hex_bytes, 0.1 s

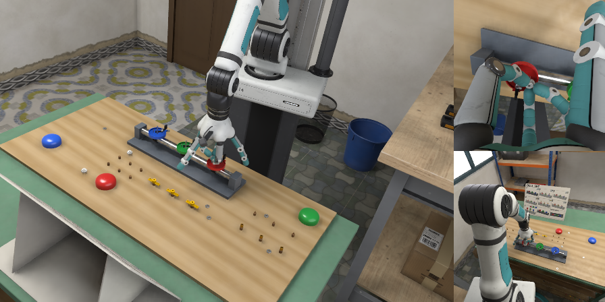R 45 724 957, 0 100 0, -27 0 96, 11, tips 0 -13 132, 102 -33 139, 8 11 132, -8 11 133, -93 -31 143. Base. Camera 812, 7 58 81, 99 -12 0

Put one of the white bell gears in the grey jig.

8047FE80A800800800FFF800800800800800800800800800800800800800800800800800800
